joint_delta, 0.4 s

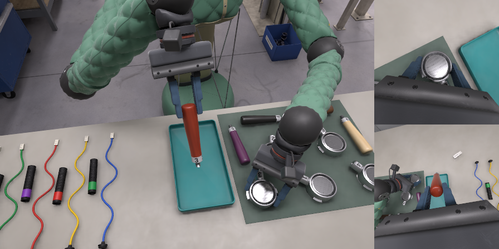R joints 62 41 -28 110 -132 111 39, 828 -331 1127, 58 -4 -81, -7 -100 -1, 29. L joints 67 6 -56 72 -126 79 3, 966 -177 878, 33 -39 -86, -76 -64 0, 69. Torso joints 564. Camera 1113 -421 1506, -55 16 -82, 31 95 -2

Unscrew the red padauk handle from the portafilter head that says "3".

R500497504500497504497471 L474517509535481446506490 T498
